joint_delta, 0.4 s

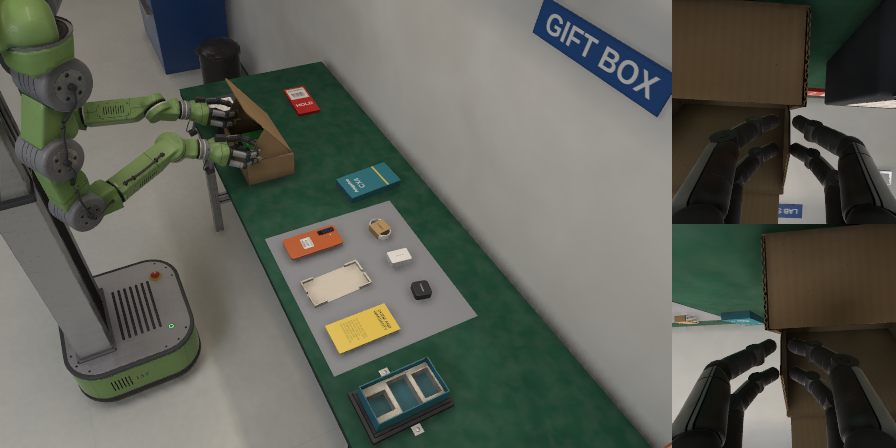R joints -30 -24 13 104 116 46 136, 530 -79 121, 94 -3 -33, 4 100 3, 12, tips 18 -15 146, 18 13 146, -18 14 146, -18 -14 146. L joints -16 -27 13 107 138 31 120, 534 136 121, 95 -1 -32, 0 100 -3, 13, tips 18 16 146, 18 -13 146, -18 -13 146, -18 15 146. Torso joints 757. Base. Camera 158 -1273 1133, 34 59 -73, 90 -44 5

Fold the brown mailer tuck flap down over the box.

R502502500497502498499506t500499501i500504501m500503500r500497501 L498503498497494499507506t500501501i500496500m500497500r500503500 B500500500
